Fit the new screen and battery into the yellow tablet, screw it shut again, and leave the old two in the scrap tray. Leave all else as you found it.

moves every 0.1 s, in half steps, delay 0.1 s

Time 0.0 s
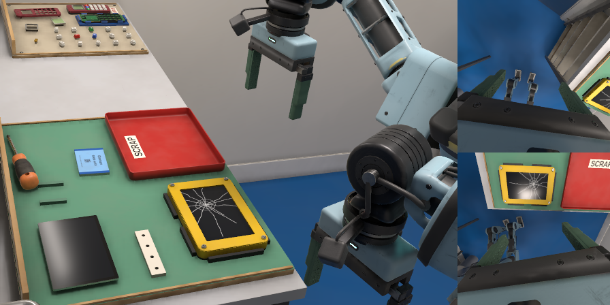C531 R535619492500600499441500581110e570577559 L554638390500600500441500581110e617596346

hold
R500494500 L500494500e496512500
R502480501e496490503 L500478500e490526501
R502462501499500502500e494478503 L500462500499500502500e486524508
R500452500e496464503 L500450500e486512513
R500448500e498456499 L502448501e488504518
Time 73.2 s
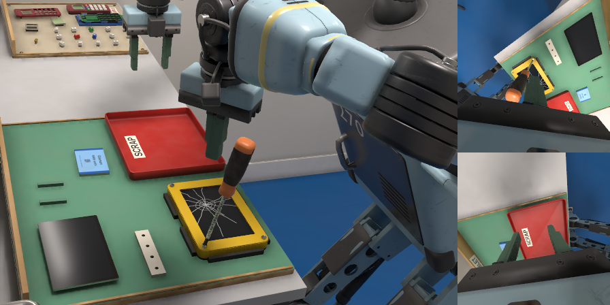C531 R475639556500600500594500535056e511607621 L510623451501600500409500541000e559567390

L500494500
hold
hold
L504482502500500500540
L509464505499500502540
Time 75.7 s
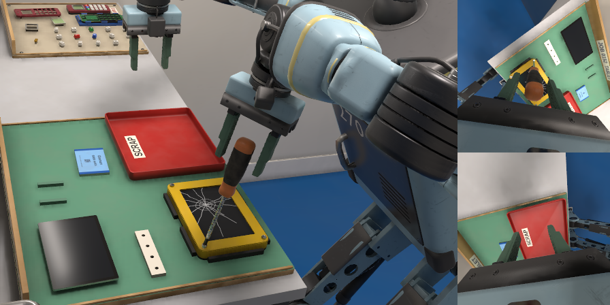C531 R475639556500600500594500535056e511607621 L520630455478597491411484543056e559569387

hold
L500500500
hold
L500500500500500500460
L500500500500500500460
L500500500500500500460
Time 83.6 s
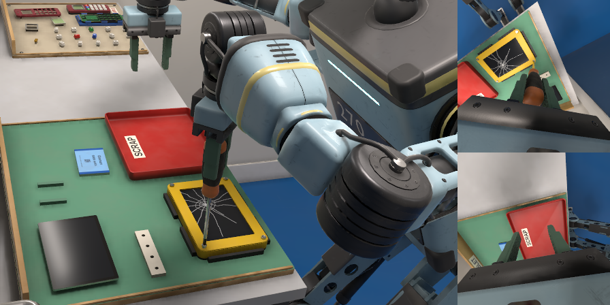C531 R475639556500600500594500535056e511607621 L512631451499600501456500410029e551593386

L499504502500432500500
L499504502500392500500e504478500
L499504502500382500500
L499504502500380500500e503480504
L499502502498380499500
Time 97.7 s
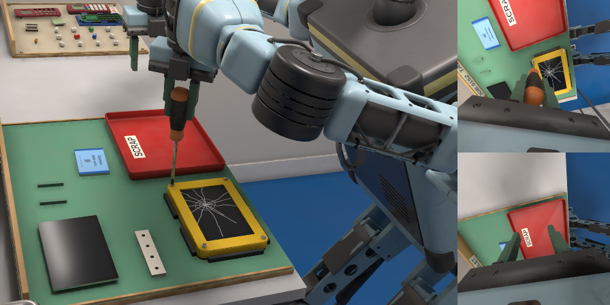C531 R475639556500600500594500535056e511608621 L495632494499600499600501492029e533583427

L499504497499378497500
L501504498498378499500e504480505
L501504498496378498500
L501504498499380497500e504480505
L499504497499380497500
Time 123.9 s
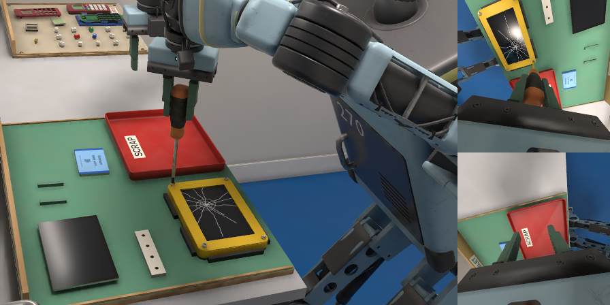C531 R475639556500600500594500535056e511607621 L495632494500600500401500516029e538569429

L501500498500482500500
L501496498500476500500e506488501
L500490500500474500500
L500484500500474500500
L502482501
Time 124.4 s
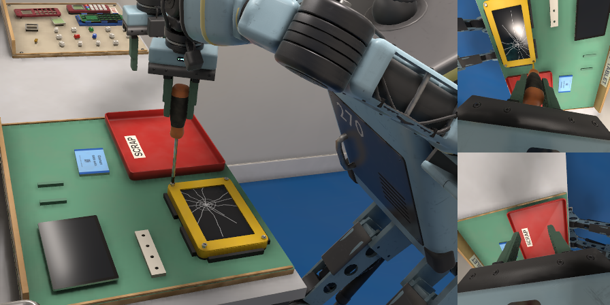C531 R475639556500600500594500535056e511607621 L495631493500600501400500499029e539567429

L502486501500534500500
L504490502500586500500e495514493
L508496502502610501500e493516492
L512500502502612501500e492520489
L518500505500612500500e492522489
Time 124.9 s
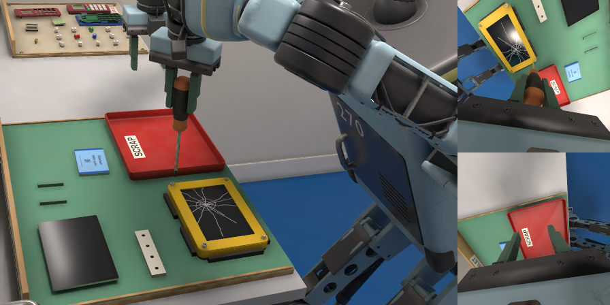C531 R475639556500600500594500535056e511607621 L496628494500600501409500542029e538568428

L519500506500614500500e493520492
L524500506500614500500e493520492
L527502508500614500500e494522490
L530500507500614500500e495518493
L530500507500614500500e495518493
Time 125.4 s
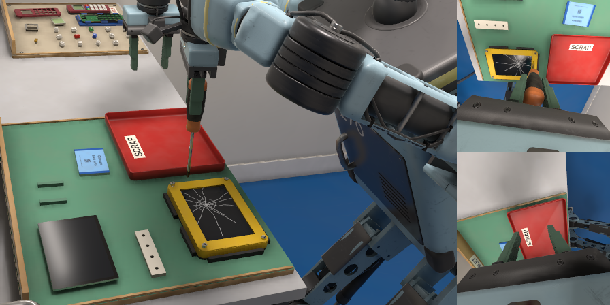C531 R475639556500600500594500535056e511607621 L502628495501600500492500600029e536574426

L532500508501612498500e494520494
L532502508501612498500e496520491
L533502507500612500500e497516494
L533500507502612501500e497516494
L535502507500614500500e496518495
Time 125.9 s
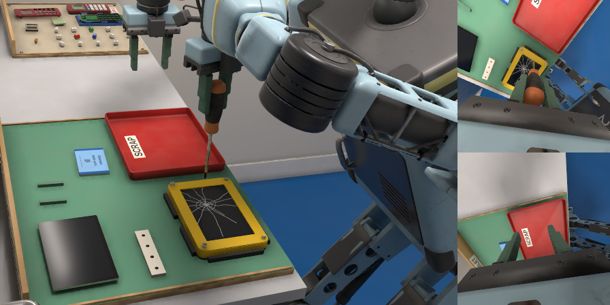C531 R475639556500600500594500535056e511607621 L511628497500600499583500556029e535579424

L531502506500612500500e495520497
L528500506501614498500e495522497
L528502504501614498500e495524497
L525502504502614501500e496518500
L521502503502614501500e496518498
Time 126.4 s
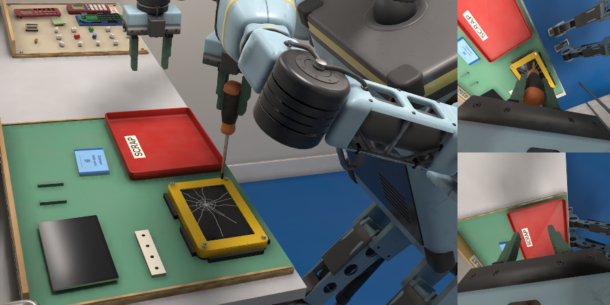C531 R475639556500600500594500535056e511607621 L519629499500600499589500454029e534584423

L515502501500614500500e495520502
L511506501500612500500e496524500
L506502501502612501500e496522498
L503504499500604500500
L501502498500568500500
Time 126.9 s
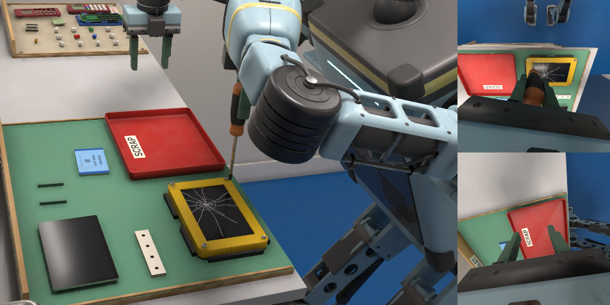C531 R475639556500600500594500535056e511607621 L523629499499600500504500400029e532590423

hold
hold
L500500500500500500500
hold
L498500504
L495502518e500482513
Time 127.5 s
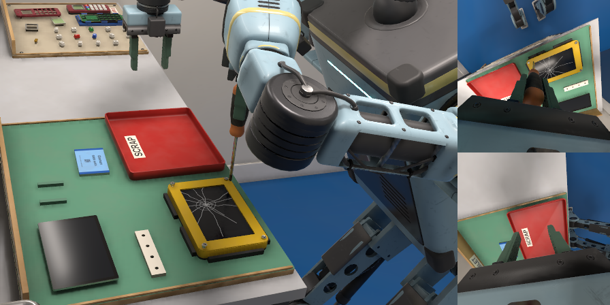C531 R475639556500600500594500535056e511607621 L523630499499600500474500403029e532592423

L491504529e499468522
L491504525e500476521
L495504513
L498510504
L500514500500492500500
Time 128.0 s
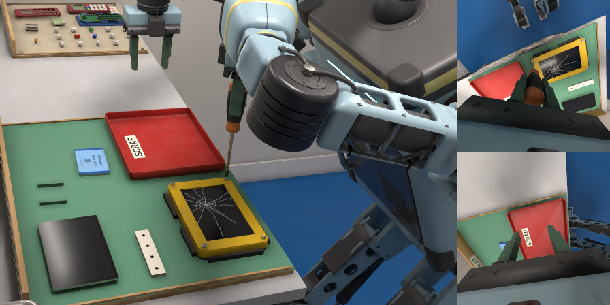C531 R475639556500600500594500535056e511607621 L522631504499600500474500403029e532588427

L500510500500450500500
L500506500499406502500e504486497
L500506500497384501500
L500506500498380499500e505474503
L500506500498378499500
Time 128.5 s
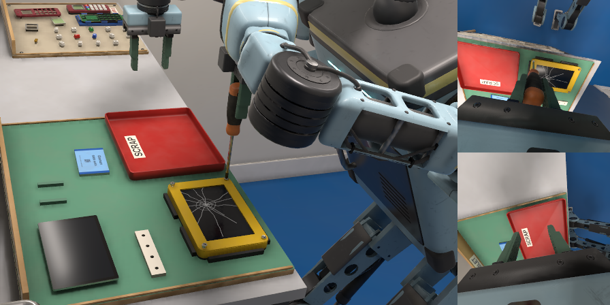C531 R475639556500600500594500535056e511607621 L522632504499600500542500409029e532586427

L500504500498380499500
L498504499498380499500e506476506
L498504499498380499500
L498504499498384499500e503490504
L499504497498392499500
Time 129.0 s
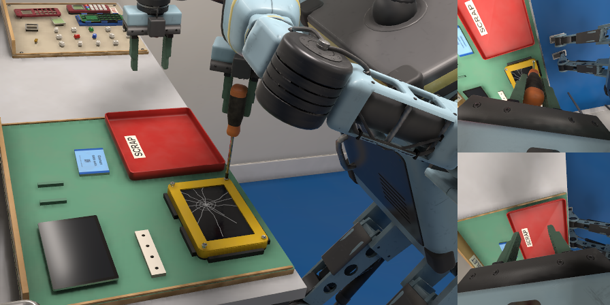C531 R475639556500600500594500535056e511607621 L521632504499600500600501497029e534579427

L499502497498390499500
L499502497499384497500e509472505
L499502497497380496500
L501502498499380497500
L501502498498380499500e512468502
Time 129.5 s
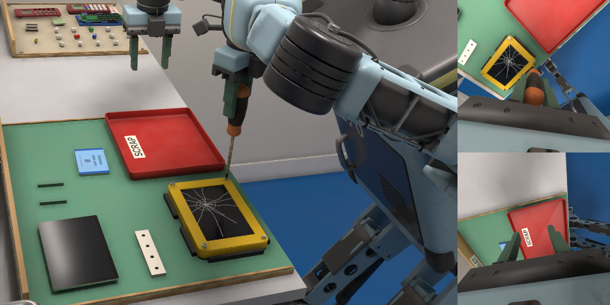C531 R475639556500600500594500535056e511607621 L521632504500600500551500586029e536574428

L501502498499380497500
L501502498499380497500e517462507
L501502498499380497500
L503502499499380497500
L503502499500382500500e521460511
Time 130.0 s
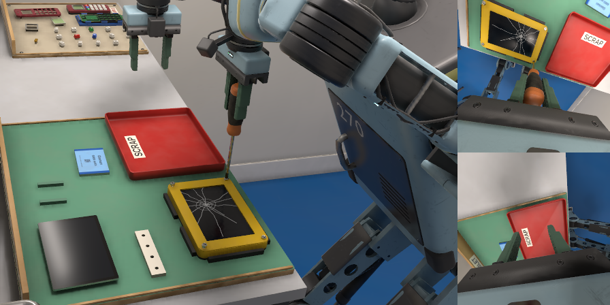C531 R475639556500600500594500535056e511607621 L521632503500600500445500583029e540565429

L503502499500416500500
L500502500500464500500
hold
hold
L500494500
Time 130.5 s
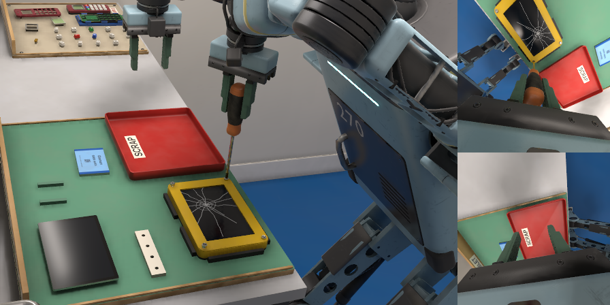C531 R475639556500600500594500535056e511607621 L521632503500600500411500546029e543559431

L500486500500510500500
L500486500500552500500
L499496502500594500500e483530489
L497500501500616500500
L499500502500620500500e481536492
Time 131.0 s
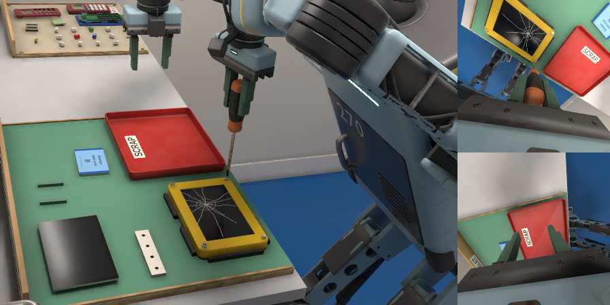C531 R475638556500600500594500535056e511607621 L521631503500600500443500582029e541562429

L499500502500620500500
L501500503500620500500e484536496
L501500503500618500500
L502500501500620500500e489530496
L502500501500620500500
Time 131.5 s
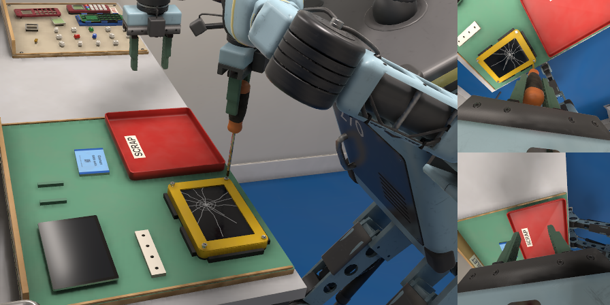C531 R475639556500600500594500535056e511607621 L521631504500600499549500587029e536572428

L504500502500620500500e490526501
L504500502501620498500
L502500501500620500500e492526498
L502502501502620501500
L502500501502620501500e494524499
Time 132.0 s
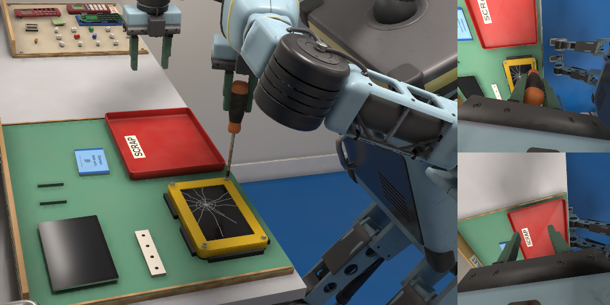C531 R475639556500600500594500535056e511607621 L521630504500600499600500494029e534580428

L501500498500620500500
L501500498500620500500e496520500
L501500498500618500500
L500500500500618500500e496518500
L500500500502620501500
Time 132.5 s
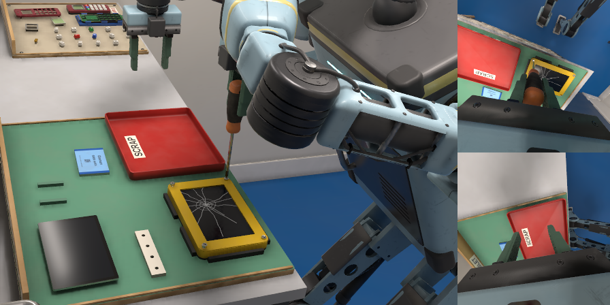C531 R475639556500600500594500535056e511607621 L522631504499600499538500408029e532587428

L500500500502622501500
L499500497500618500500e497518496
L498500499500610500500
L500500500500572500500
L500498500500528500500
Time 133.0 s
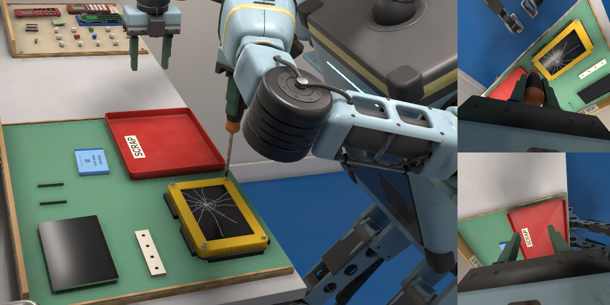C531 R475639556500600500594500535056e511608621 L521631504499600500439500421029e531592428

L500500500
L500500500
hold
L500506500e502492496
L501514498500496500500e504484493
L501512498500458500500e505472491
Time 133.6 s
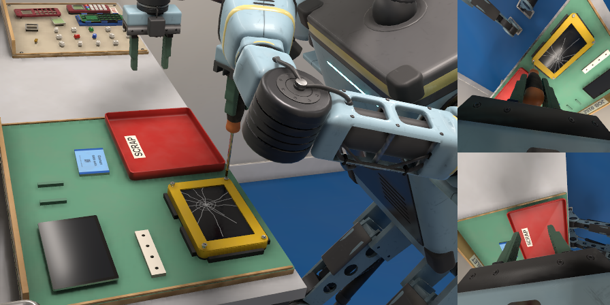C531 R475639556500600500594500535056e511607621 L521631504499600500434500424029e531592428

L500506500500412500500e505472498
L499504502500388500500
L499504502498380499500e504480500
L499504502498380499500
L500504500497380501500e505476503
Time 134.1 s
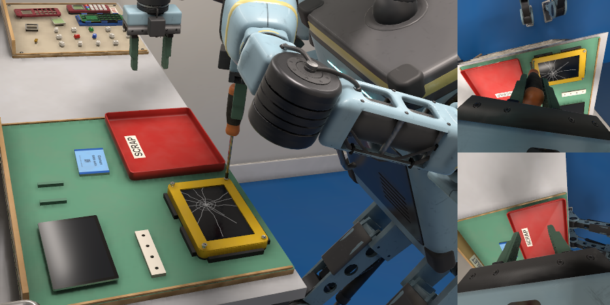C531 R475639556500600500594500535056e511607621 L522632504500600500505500400029e533585427

L500504500497380501500
L498504499498378499500e507472504
L498504499498384499500e504482505
L498504499498390499500
L498504499496390498500
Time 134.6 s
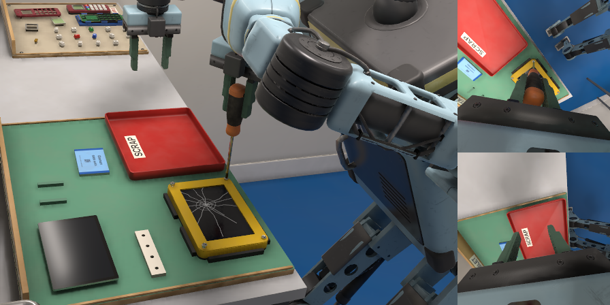C531 R475639556500600500594500535056e511607621 L521632504500600500587500450029e534579427

L498504499496386498500
L499504497496380498500e509472505
L499504497498378499500
L499504497498380499500e512468502
L499504497496380498500
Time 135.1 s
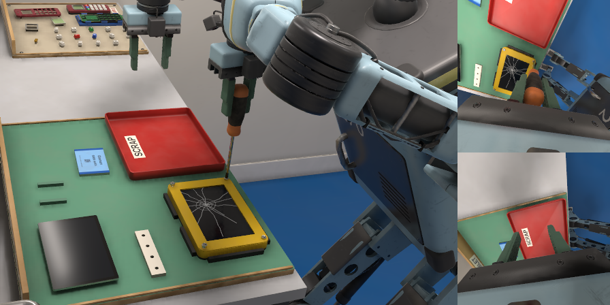C531 R475639556500600500594500535056e511607621 L521632504500600500586500551029e536574428

L499504497496378498500e514466508
L502504496498378499500
L502504496498380499500e519462508
L500502496499380497500
L501502498499380497500e522460514
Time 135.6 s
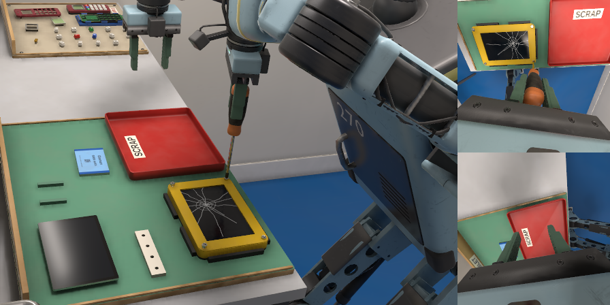C531 R475639556500600500594500535056e511607621 L521632503500600501480499598029e540564429

L501502498498380499500
L503502499498408499500
L501502498498454499500
L500502500
hold
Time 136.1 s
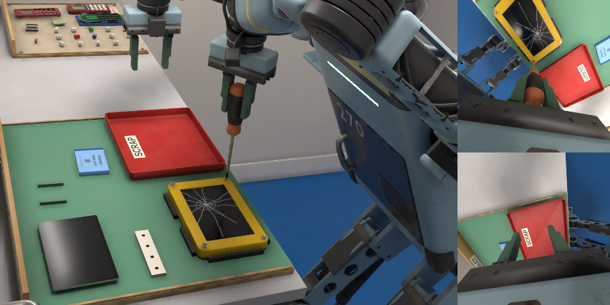C531 R475639556500600500594500535056e511607621 L521632503500600501412500547029e545556432

hold
L500494500
L500488500500510500500e495508493
L500488500500550500500e482530483
L498496499500594500500e475544484
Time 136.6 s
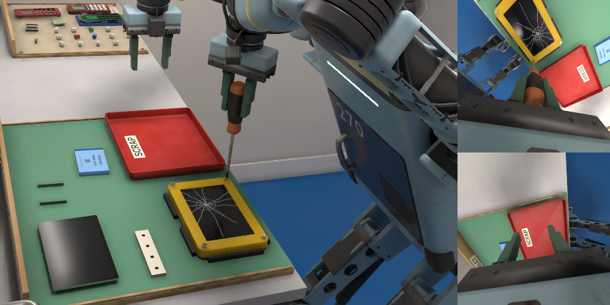C531 R475639556500600500594500535056e511607621 L521631503501600501413500549029e544557431

L497500501502614501500
L498500504502618501500e480540491
L501500503500620500500
L501500503500620500500e485532499
L501500503502620501500
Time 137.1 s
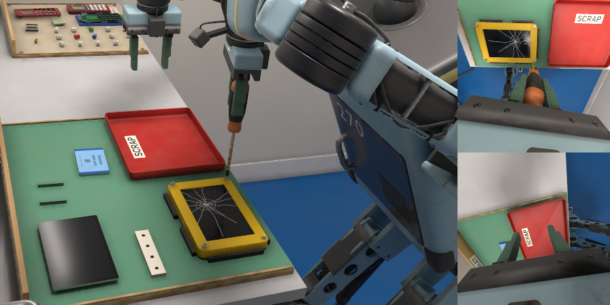C531 R475639556500600500594500535056e511607621 L521631503501600500495500600029e538568428

L501500503502620501500
L502500501500620500500e488530500
L502500501500618500500
L502500501500612500500e494516503
L502500501500608500500e497508501
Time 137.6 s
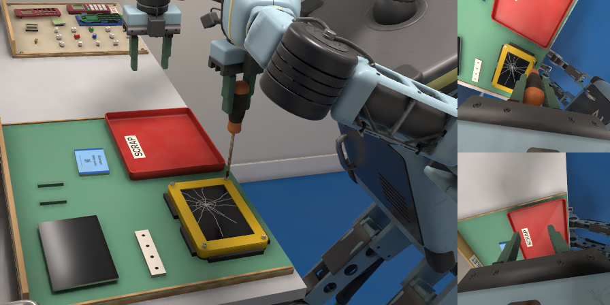C531 R475639556500600500594500535056e511607621 L521630504501600499588500548029e535577428

L502500501502610501500
L504500502502616501500e494520499
L503500499502620501500
L502500501500620500500
L501502498500618500500e495524497
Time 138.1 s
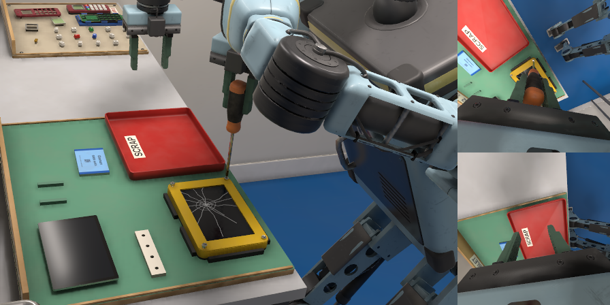C531 R475638556500600500594500535056e511607621 L521630504500600500585500447029e533582428

L500500500502620501500
L501498498502620501500e496520500
L501498498500620500500
L501500498500618500500e496518503
L498502499502616501500
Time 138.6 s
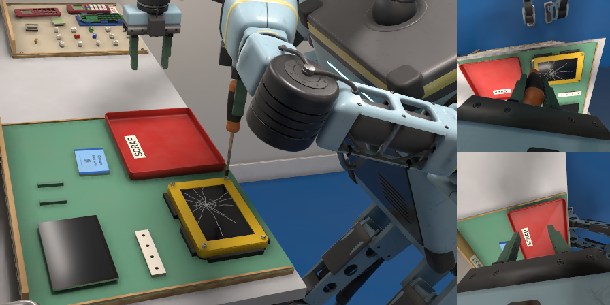C531 R475638556500600500594500535056e511607621 L522630504499600500501500400029e532588428

L500500500502586501500
L500500500500540500500
hold
hold
L500502500
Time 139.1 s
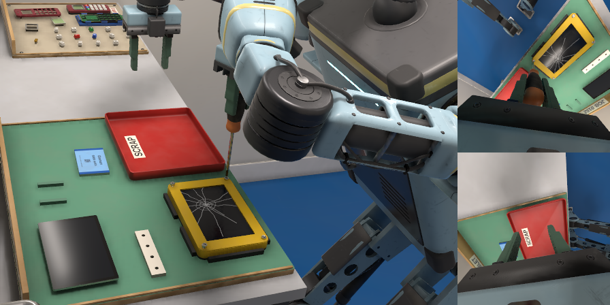C531 R475639556500600500594500535056e511607621 L521631504499600500434500425029e531591428

L500508500500500500500
L502514501500492500500e502492496
L502510501500450500500e506462494
L502506501500406500500e509458496
L499506502500384500500
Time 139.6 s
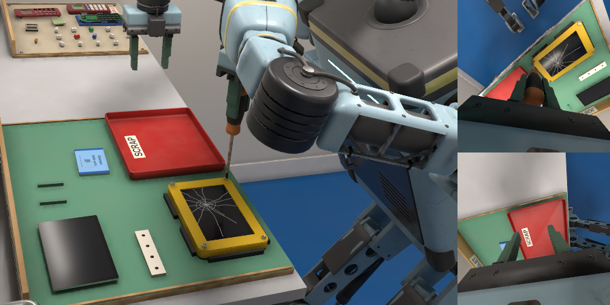C531 R475638556500600500594500535056e511607621 L522632504499600500447500415029e532588427

L499506502500380500500e506474501
L499506502500378500500
L499506502498380499500
L499506502498386499500
L498506499498392499500
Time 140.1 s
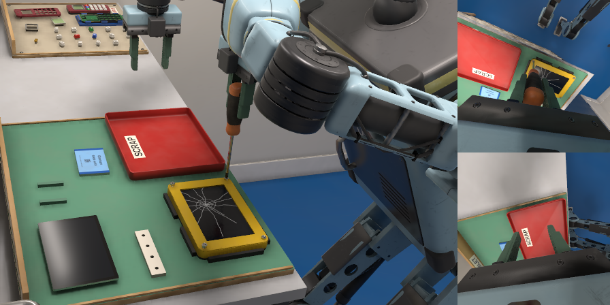C531 R475639556500600500594500535056e511607621 L522632504500600500560500420029e534581427

L498504499498390499500
L498504499498382499500
L498504499498380499500e509472505
L499504497498378499500
L499504497498380499500
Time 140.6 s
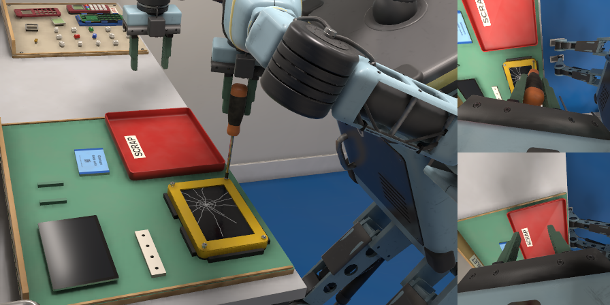C531 R475639556500600500594500535056e511607621 L521632504500600500600500502029e535576428

L499504497498378499500e512468507
L499504497497378496500
L499504497499378497500e514466508
L502504496498378499500
L502504496498380499500e519460511
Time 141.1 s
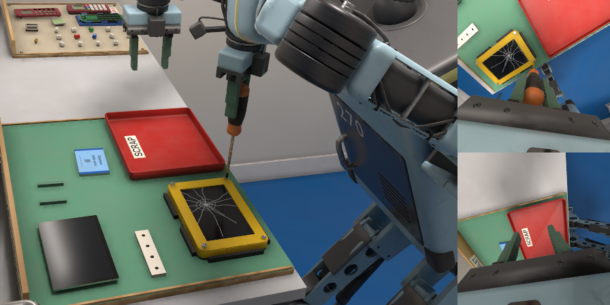C531 R475638556500600500594500535056e511607621 L521632504500600500531499595029e539567429

L501504498499380497500
L501504498499380497500e521462516
L501502498499380497500
L503502499498380499500e527458522
L503502499498414499500
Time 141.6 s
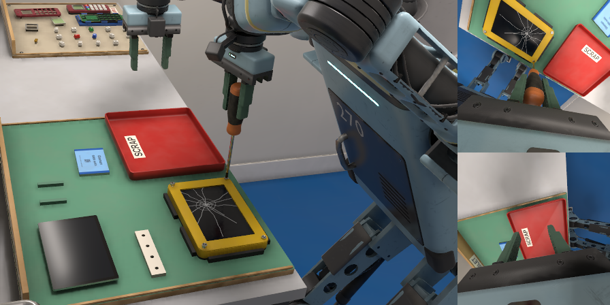C531 R475639556500600500594500535056e511607621 L521632503501600501428500569029e544557432

L502502501500464500500
L500502500
hold
L500502500500500500500
hold
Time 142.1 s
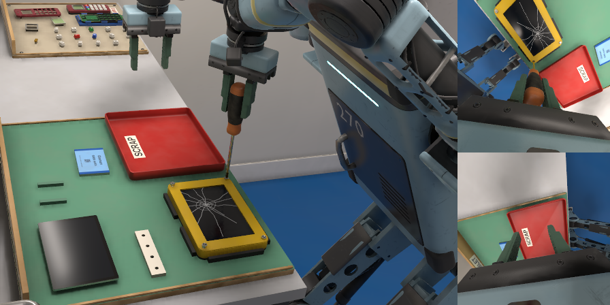C531 R475639556500600500594500535056e511607621 L521632503500600501412500547029e547553434

Le486518488
Le478532481
L498500499
L499492497e494512490
L500488500500520500500e493512492
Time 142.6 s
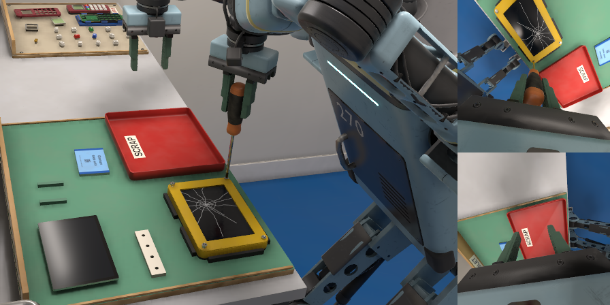C531 R475639556500600500594500535056e511607621 L521632503500600501412500547029e544557432

L500492500500566500500e487522491
L497496501500602500500e480536487
L497500501500616500500
L498500504500620500500e481538494
L501500503500620500500
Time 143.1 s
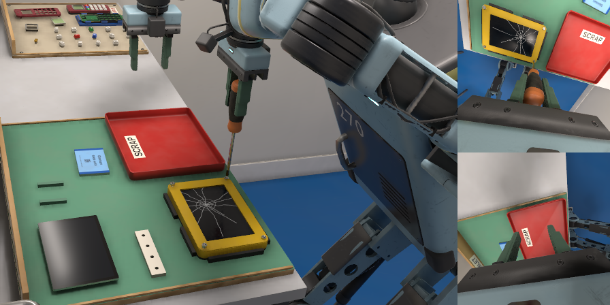C531 R475639556500600500594500535056e511607621 L521631503501600500469500595029e540564429

L501500503500620500500e484534496
L501500503500620500500
L501500503500620500500e487532500
L501502503500620500500
L502500501500618500500e491526500
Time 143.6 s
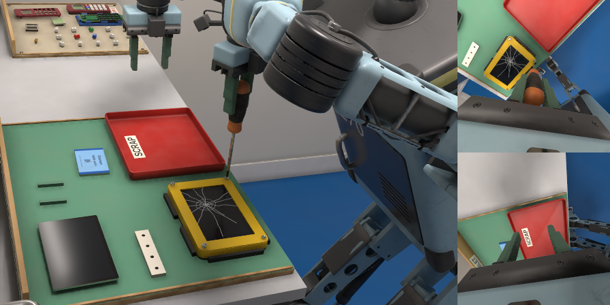C531 R475639556500600500594500535056e511607621 L521630504500600499572500569029e536574428

L502500501501612498500e495518497
L502500501500608500500e497510496
L504500502502612501500
L504500502502616501500e494520499
L502500501500620500500
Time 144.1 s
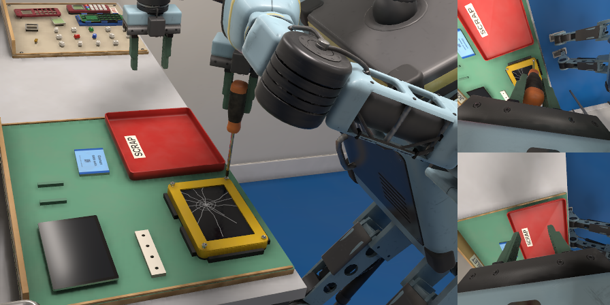C531 R475639556500600500594500535056e511607621 L521631504500600499596500471029e534579428

L503498499500620500500
L501502498500620500500e494526499
L501500498500620500500
L501500498502620501500e496520500
L501500498502620501500
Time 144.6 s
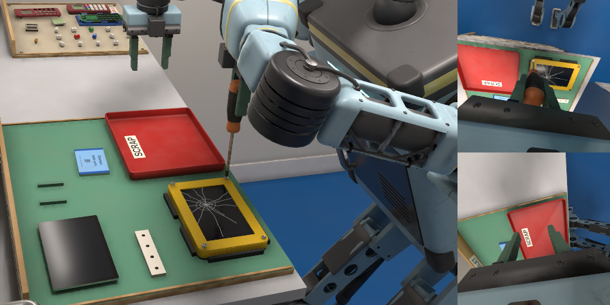C531 R475639556500600500594500535056e511607621 L522630504499600499516500401029e532586428

L499500497500618500500e497516496
L500500500500612500500
L500498500500572500500
L500500500
L500500500500504500500
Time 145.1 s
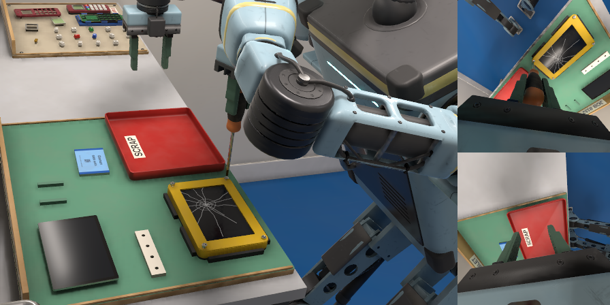C531 R475639556500600500594500535056e511607621 L522630504499600500435500424029e531591428

hold
L500500500
L500508500
L500514500500496500500e501496498
L500512500500456500500e506468494
L500508500500408500500e509460496
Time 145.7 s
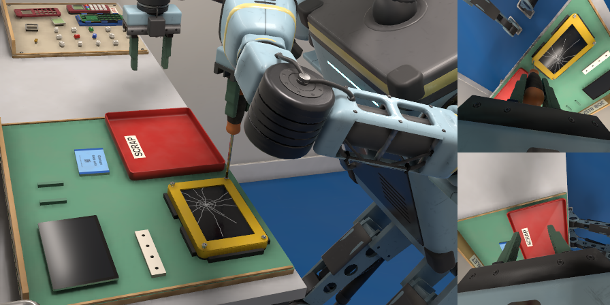C531 R475639556500600500594500535056e511607621 L522632504499600500435500424029e531590428

L499508502500384500500e507468499
L499506502498380499500e505476503
L499506502498378499500
L500506500500380500500e505480503
L500506500498384499500
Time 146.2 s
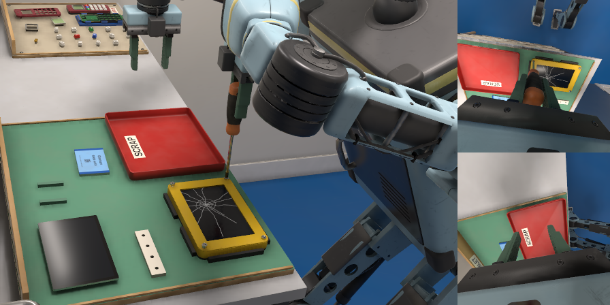C531 R475639556500600500594500535056e511607621 L522632504499600500539500408029e533582427

L497506501498392499500
L497506501498390499500
L498506499498384499500
L498504499498380499500
L498504499498380499500e509472505
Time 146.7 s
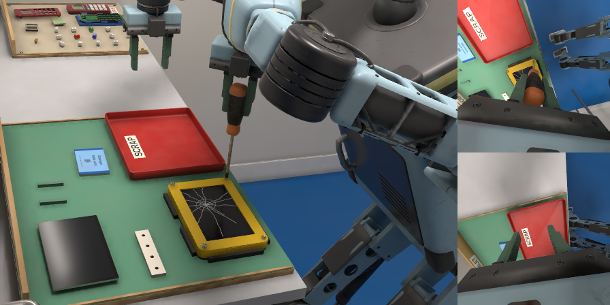C531 R475639556500600500594500535056e511607621 L521632504500600500599500489029e535577428

L499504497498378499500
L499504497498378499500e513466505
L497504496498378499500
L499504497498378499500e516464509
L499504497498380499500
